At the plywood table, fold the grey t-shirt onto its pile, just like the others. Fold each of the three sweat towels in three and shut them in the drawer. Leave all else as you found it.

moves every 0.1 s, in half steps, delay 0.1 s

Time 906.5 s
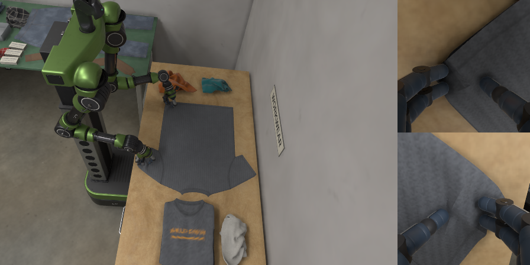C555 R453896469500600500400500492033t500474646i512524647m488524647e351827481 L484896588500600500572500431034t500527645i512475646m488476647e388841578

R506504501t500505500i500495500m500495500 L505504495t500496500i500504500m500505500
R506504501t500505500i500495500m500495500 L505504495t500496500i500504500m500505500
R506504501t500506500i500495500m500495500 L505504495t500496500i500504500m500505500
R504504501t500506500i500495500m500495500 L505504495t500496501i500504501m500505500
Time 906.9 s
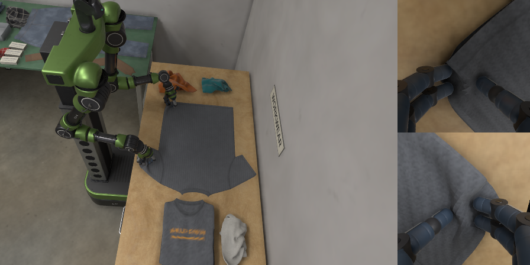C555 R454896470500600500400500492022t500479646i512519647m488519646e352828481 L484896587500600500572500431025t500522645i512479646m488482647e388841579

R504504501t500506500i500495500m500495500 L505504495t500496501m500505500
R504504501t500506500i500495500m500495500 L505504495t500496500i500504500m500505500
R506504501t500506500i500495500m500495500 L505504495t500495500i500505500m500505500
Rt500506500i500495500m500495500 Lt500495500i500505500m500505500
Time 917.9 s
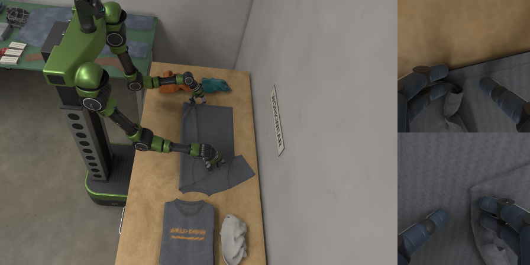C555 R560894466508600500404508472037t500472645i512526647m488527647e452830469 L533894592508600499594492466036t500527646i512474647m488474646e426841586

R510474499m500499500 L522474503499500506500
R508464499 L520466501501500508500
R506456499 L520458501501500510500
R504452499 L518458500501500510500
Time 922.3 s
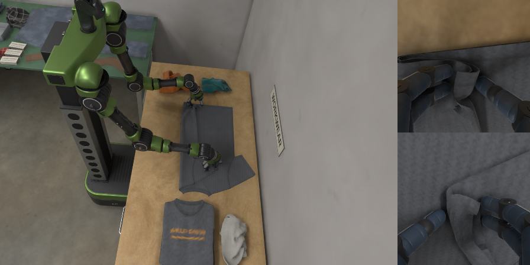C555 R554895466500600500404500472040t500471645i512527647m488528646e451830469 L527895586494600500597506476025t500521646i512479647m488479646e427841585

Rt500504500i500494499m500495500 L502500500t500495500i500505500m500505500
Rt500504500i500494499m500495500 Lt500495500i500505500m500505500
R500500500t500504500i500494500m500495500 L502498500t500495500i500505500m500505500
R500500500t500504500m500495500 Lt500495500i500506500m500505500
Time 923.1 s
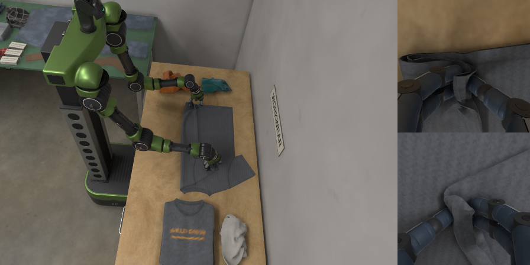C555 R555895466500600500404500472019t500481645i512516647m488517647e452830469 L528895586494600500597506476004t500510646i512490647m488489647e428841585

Rt500504501i500494500m500495500 Lt500493499i500508499m500507499
Rt500504501i500494500m500494500 Lt500497499i500508499m500508499
Rt500505500i500494500m500494500 Li500503499
Rt500506499i500493499m500494499 Lt500489495i500509496m500508496
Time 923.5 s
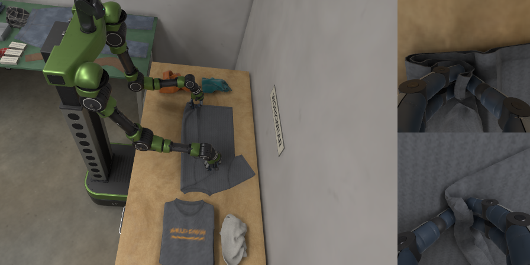C555 R555895466500600500404500472009t500485646i512510647m488512647e452830469 L528895586494600500597506476000t500509647i512493649m488491648e428841585

Rt500506499i500493499m500494499 Lt500478489i500517492m500515492
Rt500506500i500493499m500494500 Lt500469482i500524487m500522487
Rm500495500 Lt500469481i500525486m500524487
Rt500501499i500497498m500494499 Lt500470481
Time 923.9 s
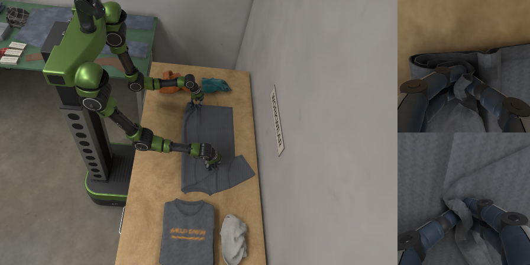C555 R555895466500600500404500472000t500489646i512506648m488507647e452830469 L528895586494600500597506476000t500507646i512494648m488493647e428841585

Rt500509496i500491496m500493497
Rt500519490i500483492m500486493
Rt500528484i500476488m500479488
R494494501t500530482i500474486m500477487 L496496501
R488488500i500475486 L492494501500500498500
R478480501 L486488500501500496500
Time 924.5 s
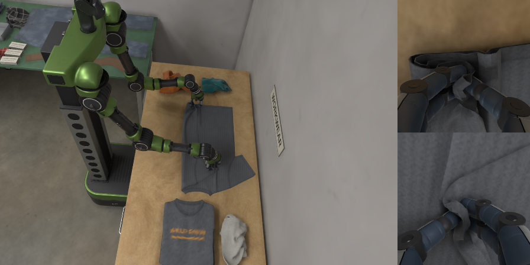C555 R555895466500600500404500472000t500491646i512504647m488504647e452830469 L528895586494600500597506476000t500506646i512494648m488493647e428841585

R472474500 L482486502
R470468500 L482482502501500496500
R468468500 L480482501501500496500
R470468500 L482482502501500494500
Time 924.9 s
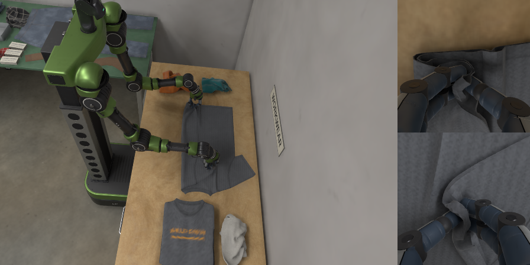C555 R551892466501600500404500472000t500491646i512504647m488504647e448832469 L526893586496600500597504476000t500506646i512494648m488493647e425842585

R470472500 L482482502
R474474500 L484484502499500496500
R476478501 L486486502
R484484500 L490490501
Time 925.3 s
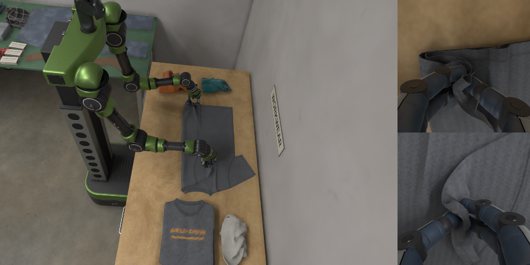C555 R547887466501600500404500472000t500491646i512504647m488504647e443835469 L523891587499600500597501476000t500506646i512494648m488493647e421842584

hold
hold
hold
hold
hold
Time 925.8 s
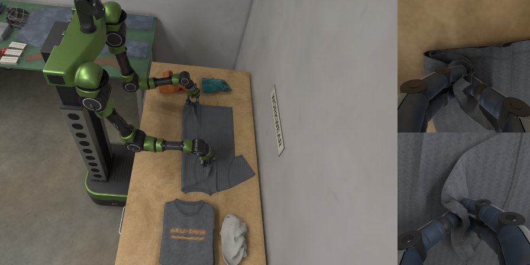C555 R545885466500600500404500472000t500491646i512504647m488504647e442835469 L522889587499600499597501476000t500506646i512494648m488493647e420842584

hold
R494492501 L496494499
R488482500 L494490501
R476466501 L492482501
R464450501 L488474502
R451436502 L482466502
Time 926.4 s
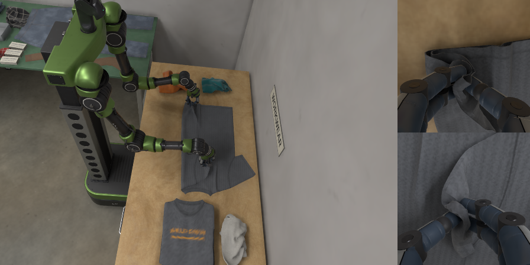C555 R544883466500600500404500472000t500491646i512504647m488504647e441836469 L522888587499600499597501476000t500506646i512494648m488493647e420843584

R443428502 L478462501
R437426502 L475462503500502498500
R435428501502502502500 L475462503
R435432501 L473466502500502500500
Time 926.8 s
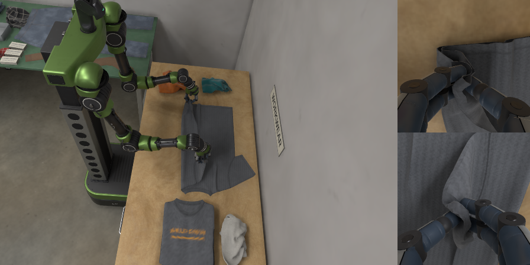C555 R536872467501600500404501472000t500491646i512504647m488504647e435838470 L519883587499600499597500476000t500506646i512494648m488493647e417843584

R433438503 L471470502500502500500
R433446503 L469476502
R431454503 L467478504500504500500
R431460503500502500500 L465484503
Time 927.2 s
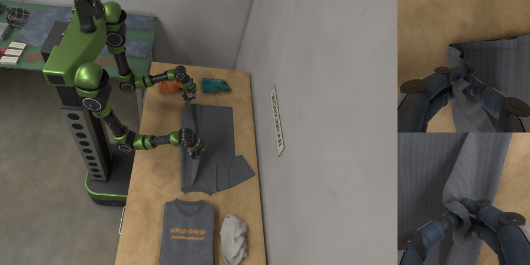C555 R525862467500600500404500473000t500491646i512504647m488504647e429840470 L515878587500600499597500475000t500506646i512494648m488493647e414843584

R429468503 L465488503
R427474502 L463494503500504500500
R425480502500502502500 L461498503
R425484502500504502500 L457500502500504500500
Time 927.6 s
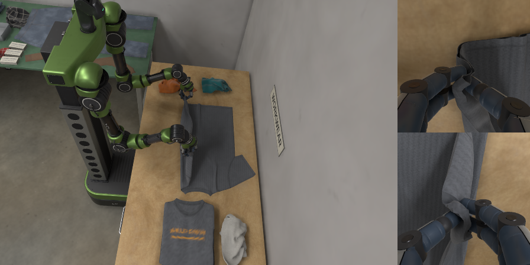C555 R514857467501600500404501473000t500491646i512504647m488504647e421842471 L510876588500600499596500473000t500506646i512494648m488493647e410843584

R425486502 L455500504500504500500
R425490502500504500500 L455500504500504502500
R427492502500504500500 L457502504500504502500
R431498503500506502500 L461502503500504500500
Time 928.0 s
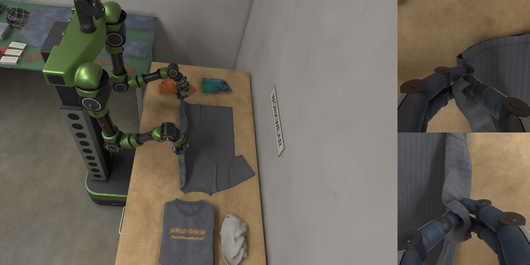C555 R502854467500600500403500475000t500491646i512504647m488504647e411843472 L503876588500600499596500471000t500506646i512494648m488493647e403843583

R437504502 L466504501500504500500
R441512502500504502500 L469506502500504500500
R445518503500504500500 L471508502500504500500
R451522502500504500500 L475510503500504500500
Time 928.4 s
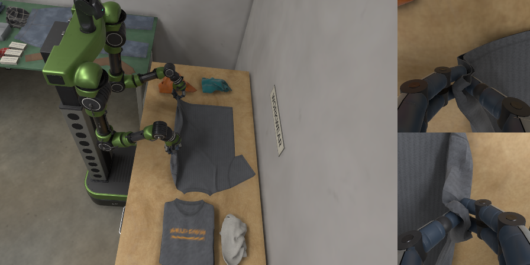C555 R492855468500600500402500478000t500491646i512504647m488504647e401843473 L497877589499600499595500469000t500506646i512494648m488493647e398843582

R460524501 L480508501
R470520500500502500500 L484508502500504500500
R480514501
R488508500 L494502501
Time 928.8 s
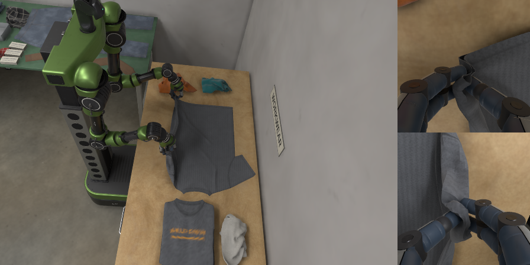C555 R485858468500600500402500480000t500491646i512504647m488504647e392843475 L494878589499600499594500467000t500506646i512494648m488493647e395843581

hold
hold
hold
hold
hold
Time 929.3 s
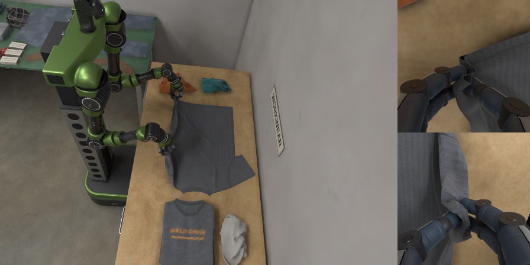C555 R484860468500600500402500480000t500491646i512504647m488504647e390842475 L493879589499600499594500466000t500506646i512494648m488493647e394842581

hold
R502498500 L500498500
R506498501 L502498500
R514498500 L506500499
R522498499 L510500499500498500500
R531500498500498500500 L516500498
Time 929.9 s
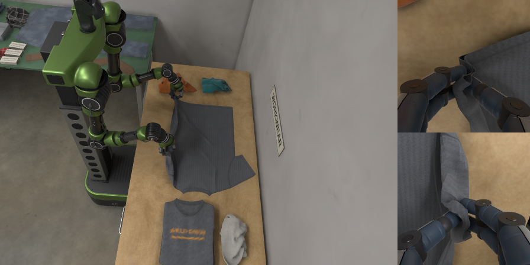C555 R485859468500600500402500480000t500491646i512504647m488504647e391843475 L494879589499600499594500466000t500506646i512494648m488493647e395843581

R538500499 L518500498500496500500
R542500500500496500500 L520502499
R546498500 L520504499500496498500
R549498498500496498500 L522504499
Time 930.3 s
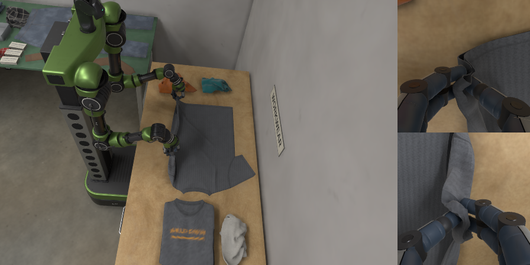C555 R492860468500600500402500479000t500491646i512504647m488504647e397843474 L497879589499600499595501468000t500506646i512494648m488493647e397843582

R549500498 L524506499500496498500
R551508499500496500500 L524508499500496502500
R555518497499496504500 L526510500501496506500
R559534498501496508500 L528514500501496508500
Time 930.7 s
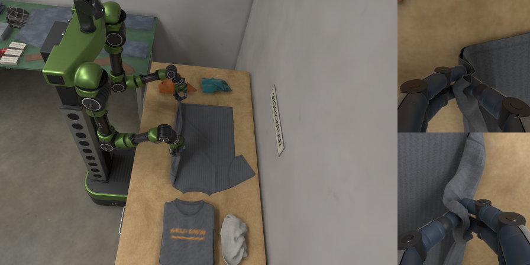C555 R500860468500600500403500477000t500491646i512504647m488504647e405843473 L501880589499600499595501470000t500506646i512494648m488493647e401843582

R561546498500496512500 L528518500500496512500
R561558498500496514500 L528522500500496514500
R561562498500498514500 L528522500500496514500
R559562498500498514500 L526522500502498514500
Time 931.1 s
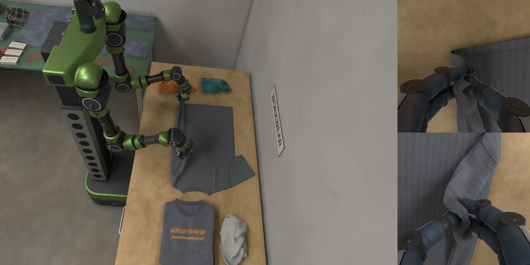C555 R510868467492600500404493474000t500491645i512504647m488504647e416843472 L506884589492600500596507472000t500506646i512494648m488493647e408843583

R557558498500498512500 L526520500500498512500
R555552497501498510500 L524518499500500512500
R551548499501498510500 L522518499501500510500
R549544498501498508500 L522516499501500510500
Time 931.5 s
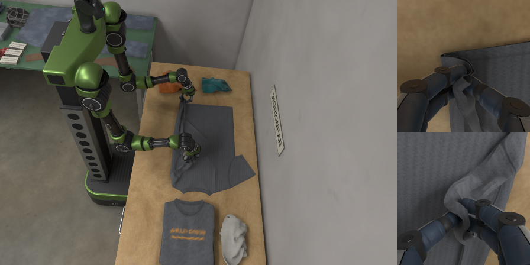C555 R519878467485599500405485473000t500491645i512504647m488504647e426841471 L510887589485599500595515473000t500506646i512494648m488493647e416843584

R547542498501498508500 L520518499501500510500
R547542498501498508500 L520516499501500508500
R545540498501498506500 L518516498501500508500
R540536499501498506500 L516514498499500506500
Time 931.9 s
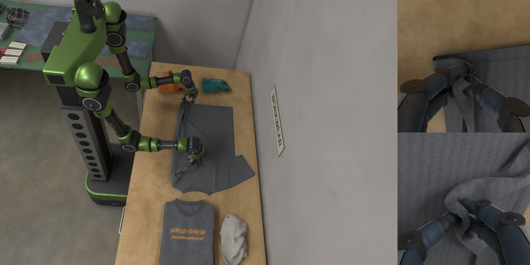C555 R527885467479598501406480472000t500491645i512504647m488504647e435838470 L514890588479598500594520473000t500506646i512494648m488493647e423842585

R532528500 L514512500499500506500
R524520499499500504500 L510508501
R514512500 L506506501
R508506499
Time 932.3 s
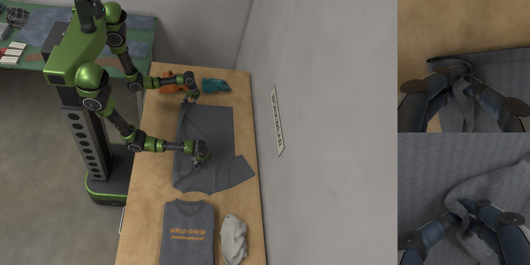C555 R533890467476597501407477472000t500491645i512504647m488504647e442835469 L516892588476597500593523473000t500506646i512494648m488493647e427841585

R502502500
hold
hold
R502500498
R506500497 L500500502
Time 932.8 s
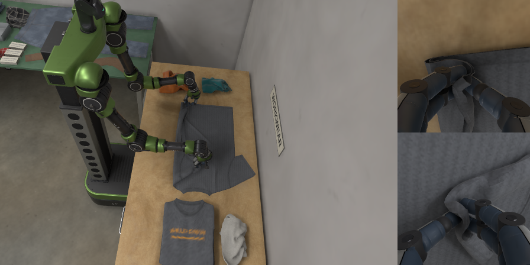C555 R533891467476597500407477472000t500491645i512504647m488504647e444834469 L516893588476597500593523473000t500506646i512494648m488493647e427841585

R511502495 L501500504
R515502494 L503500504
R517502492 L503500504
R517502492 L503500504
